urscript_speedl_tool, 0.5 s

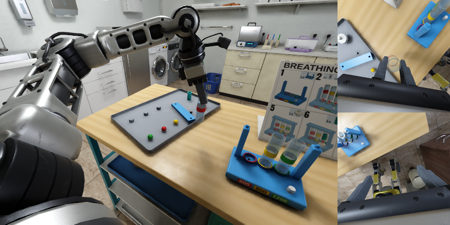R 355 43 5, 0 100 0, 71 0 -71, 110. L 106 193 406, 34 94 6, -13 11 -99, 29. Base. Head 46 32. Camera 380, 0 53 85, 100 0 0

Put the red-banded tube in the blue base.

speedl(in_tool([0.000, 0.000, 0.000, 0.00, 0.00, 0.00]), a=5) # right
rq_move(0) # right
speedl(in_tool([0.171, 0.226, 0.028, -0.06, 0.08, 0.54]), a=5) # left
rq_move(216) # left
set_base([0.000, 0.000, 0.000])
set_head([0.00, 0.00])
